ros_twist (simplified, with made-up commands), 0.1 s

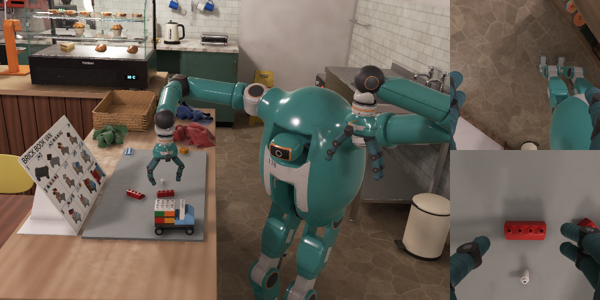R 413 -333 86, 0 1 -100, 88 -48 -1, 76, tips 0 -47 145, 12 46 146, -12 46 146. L 285 319 340, 0 0 -100, 0 -100 0, 126, tips 0 75 145, 12 -74 147, -12 -74 147. Base. Camera 1292 769 807, -68 -62 -39, -69 72 5

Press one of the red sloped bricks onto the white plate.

right_twist: {linear: {x: -0.014, y: -0.034, z: -0.020}, angular: {x: 0.01, y: -0.01, z: -0.15}}
right_gripper: {position: 0.076}
right_thumb: {thumb_x: 0.000, thumb_y: 0.000, thumb_z: 0.000}
right_index: {index_x: 0.000, index_y: 0.000, index_z: 0.000}
right_middle: {middle_x: 0.000, middle_y: 0.000, middle_z: 0.000}
left_twist: {linear: {x: 0.000, y: 0.000, z: 0.000}, angular: {x: 0.00, y: 0.00, z: 0.00}}
left_gripper: {position: 0.126}
left_thumb: {thumb_x: 0.000, thumb_y: 0.000, thumb_z: 0.000}
left_index: {index_x: 0.000, index_y: 0.000, index_z: 0.000}
left_middle: {middle_x: 0.000, middle_y: 0.000, middle_z: 0.000}
cmd_vel: {linear: {x: 0.000, y: 0.000}, angular: {z: 0.00}}
